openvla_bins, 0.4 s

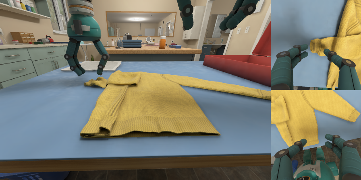R 132 -126 193, 0 91 40, 98 7 -16, 50, tips 0 -34 145, 12 33 147, -12 33 147. L -146 -64 348, -3 92 40, 100 2 2, 42, tips 0 30 145, 12 -29 146, -12 -29 146. Base. Head 0 24. Camera 131, 0 -91 -41

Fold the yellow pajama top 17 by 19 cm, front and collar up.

128 128 128 128 128 128 101 128 128 128 128 128 128 128 128 128 132 137 132 128 128 128 85 128 128 128 128 128 128 128 128 128 128 128 128 128 128
